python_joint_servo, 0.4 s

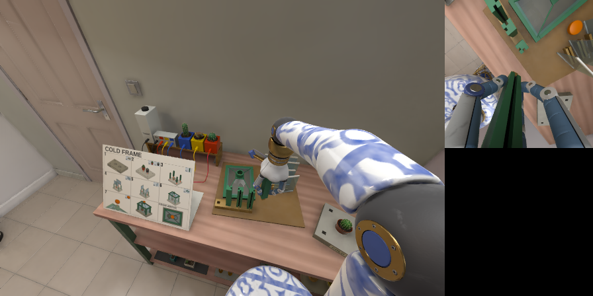R joints -46 4 -31 111 3 66 74, 408 103 230, -1 1 -100, 50 -87 -1, 16, tips 0 -31 150, 6 4 146, -8 4 147. Torso joints 509. Base. Camera 22 173 723, 74 19 -64, 25 -97 0
arm.servo_j([-0.801, 0.065, -0.543, 1.942, 0.047, 1.151, 1.285])
arm.gripper.move(0.016)
arm.move_thumb(0.000, -0.031, 0.150)
arm.move_index(0.006, 0.004, 0.146)
arm.move_middle(-0.008, 0.004, 0.147)
torso.move(0.509)
base.move(0.000, 0.000, 0.000)

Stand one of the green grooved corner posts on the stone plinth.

arm.servo_j([-0.645, 0.012, -0.644, 2.098, 0.013, 1.049, 0.880])
arm.gripper.move(0.001)
arm.move_thumb(0.000, -0.023, 0.148)
arm.move_index(0.002, -0.001, 0.143)
arm.move_middle(-0.006, -0.001, 0.145)
